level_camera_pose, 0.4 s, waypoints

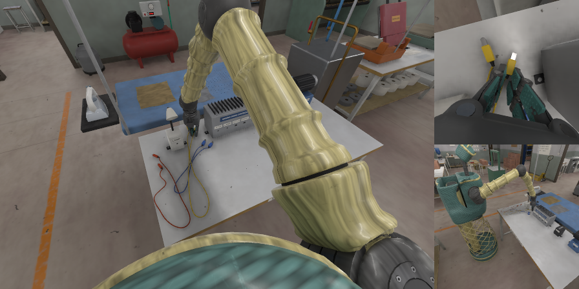R -129 716 772, 2 99 16, 99 0 -10, 13. Base. Head -26 47. Camera 738, 0 73 68, 100 0 0
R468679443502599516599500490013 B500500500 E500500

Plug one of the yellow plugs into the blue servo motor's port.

R469673441501599516600500492007
